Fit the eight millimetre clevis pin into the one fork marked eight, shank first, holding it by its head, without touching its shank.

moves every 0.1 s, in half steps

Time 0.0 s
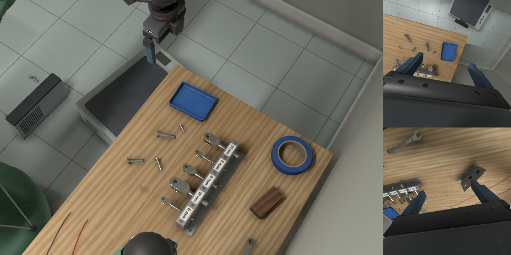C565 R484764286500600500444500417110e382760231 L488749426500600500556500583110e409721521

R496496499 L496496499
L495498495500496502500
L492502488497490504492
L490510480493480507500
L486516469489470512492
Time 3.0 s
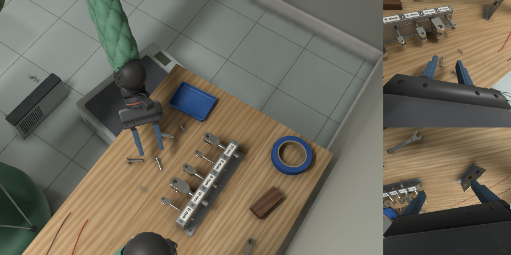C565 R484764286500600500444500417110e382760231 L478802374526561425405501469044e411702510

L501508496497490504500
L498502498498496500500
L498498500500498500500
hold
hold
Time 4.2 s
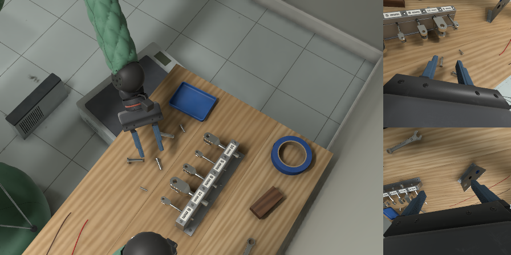C565 R484764286500600500444500417110e382760231 L478802374528560425406500465044e411699507

hold
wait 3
L502508502
L507520503500500500484
R498498500 L512534500
L513542498498498500480
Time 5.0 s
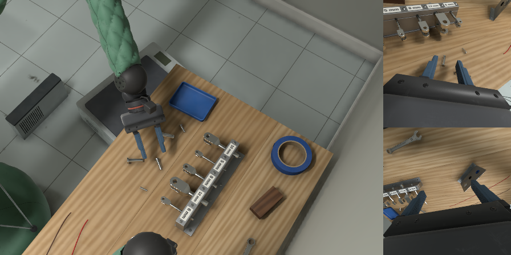C565 R484764286500600500444500417110e382760231 L480807374527560425406500465044e415702507

L507534495
L501522494
L499510494
L497504495
hold
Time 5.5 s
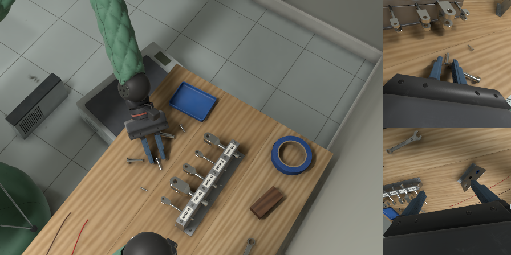C565 R484764286500600500444500417110e382760231 L482814372528560425407499465024e420705505

hold
hold
L498496502500500498486
hold
L498496500
L498496500500500500496
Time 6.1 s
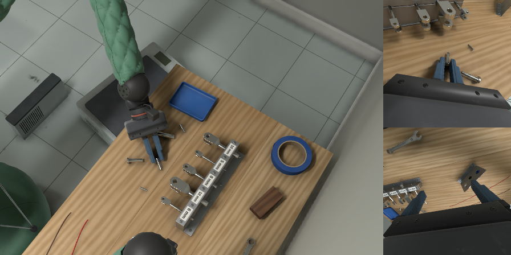C565 R484764286500600500444500417110e382760231 L482814373529560425407500465013e420705505

hold
L496496499500500500496
L496496499500500500504
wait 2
L498486500504500501500
L498476500508502502500
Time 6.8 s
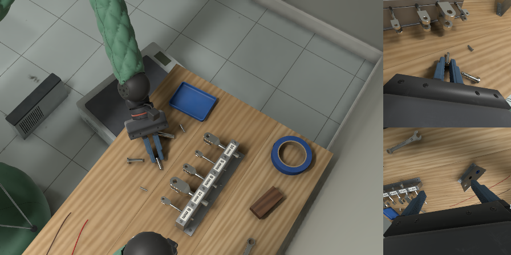C565 R484764286500600500444500417110e382760231 L482812373528561426406500465013e420703504

L500464498520506504500
L505456497533508507500
L508448491547510507500e502372374
R496498497 L513446488553510508500e503382360
L519448487557512509500e510412367
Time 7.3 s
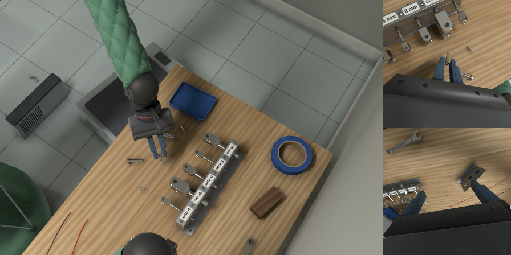C565 R484764286500600500444500417110e382760231 L485800371518586452404506474013e416674479

R498496502 L521454486555512511500e528456399
L527458487555512511500e547488417
L529464489555510509500e559508426
L529470487557512509500e572522422
L528476483555512509500e580532416
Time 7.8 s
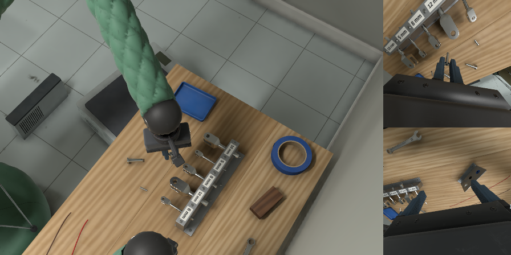C565 R484764286500600500444500417110e383760231 L493791367507600501401507488013e425669458

L528484483555512509500e583540410
L527490487555510509500e583548408
L522496490549510508500e578550415
R496496501 L518500493544510506500e568550424
L511502496536508505500e557550436
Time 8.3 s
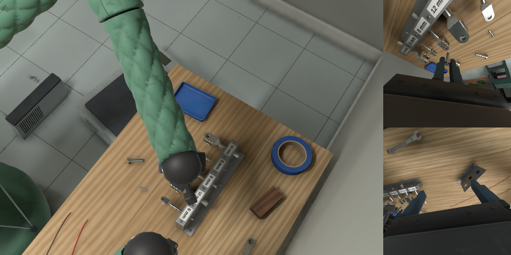C565 R484764286500600500444500417110e383760231 L500791364502589545400502500013e442678438

L507504495526504505500e548548452
L507506495514502503500e540542471
L507508497e532536484
L502504498e523526488
Le515518487
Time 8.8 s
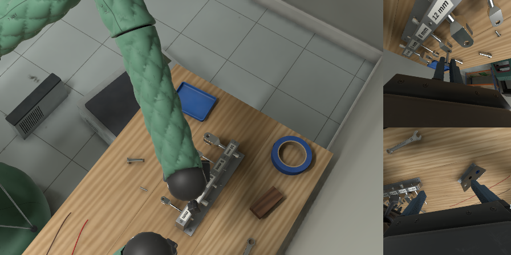C565 R484764286500600500444500417110e382760231 L502793363501585552400500502013e449686435

hold
hold
hold
L498496500
hold
hold
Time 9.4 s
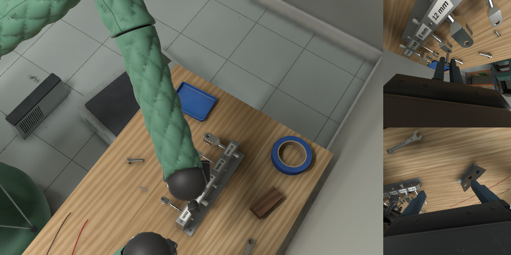C565 R484764286500600500444500417110e382760231 L502793363501585552400500502013e449686435

hold
L496498501e514516492
L498502502498500498500e518526503
L499504504e521532508
L500504502498500500500e523534507
L498504500e521528498
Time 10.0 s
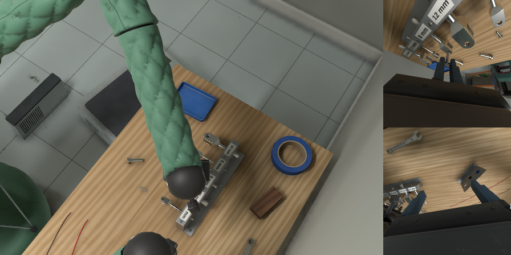C565 R484764286500600500444500417110e382760231 L502794363502586551400501502013e451690438

L496506499e516520489
L496506499e513516484
L498506500
L498506500
L498508500
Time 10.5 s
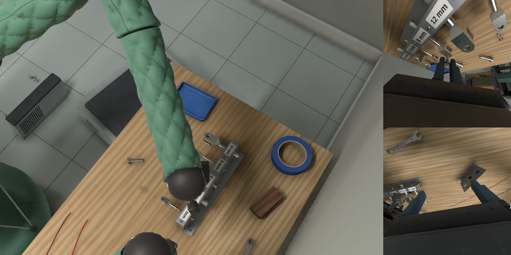C565 R484764286500600500444500417110e382760231 L502797363501586551400501502013e452692439

L498508500
L496508499
L496508499
L498506500498500500500
L498502500488500500500
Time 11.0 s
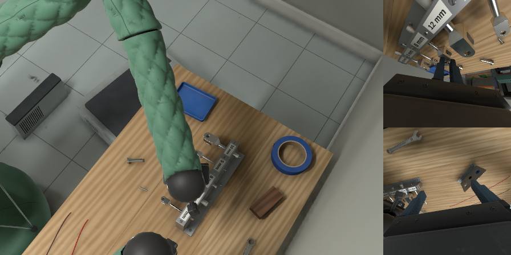C565 R484764286500600500444500417110e382760231 L502800363501586551400501502013e453693438

L498500500478500500500
L498498500472500499500
L498498500469500500500
L498500500467502500500
L498500500467500500500e497532556
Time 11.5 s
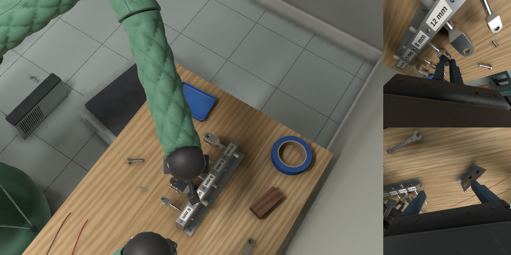C565 R484764286500600500444500417110e382760231 L502801363502596527400501502013e451699455

L498500500467500500500
L498498498469500500500
L498500500473500501500
L498500500480500500500
hold
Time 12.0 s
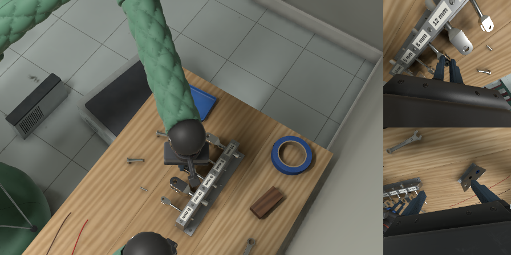C565 R484764286500600500444500417110e382760231 L502801363501600501400501502013e449708471

L498496500496500499500
R496496497
hold
L498496502502500500514
hold
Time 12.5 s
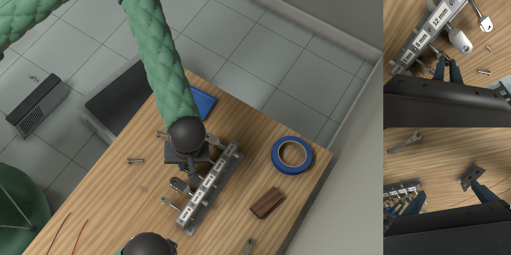C565 R484764286500600500444500417110e382760231 L502801363501600500400501501016e449708472

hold
hold
L496492499
R498498502 L496480499
L498462500
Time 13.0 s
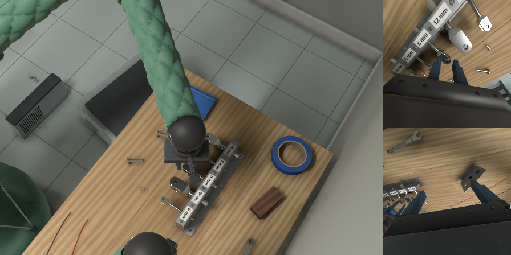C565 R484764286500600500444500417110e382760231 L502799363501600500400501502027e448708472

L498442500
R496496499 L496428499
L496428499
R496496499 L496444499
L498464498
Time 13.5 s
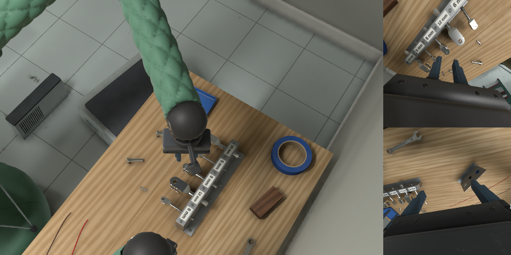C565 R484764286500600500444500417110e382760231 L502783363501600500400501501027e444702474

L498480500
hold
hold
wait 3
L496496497
hold
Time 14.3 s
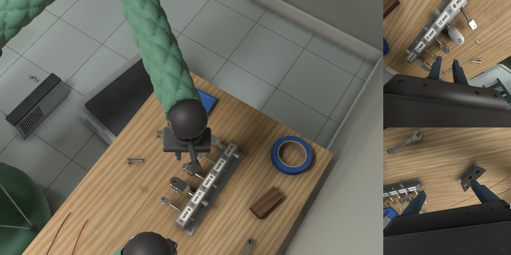C565 R484764286500600500444500417110e382760231 L502782363500600500400500501027e444702473

hold
hold
hold
hold
hold
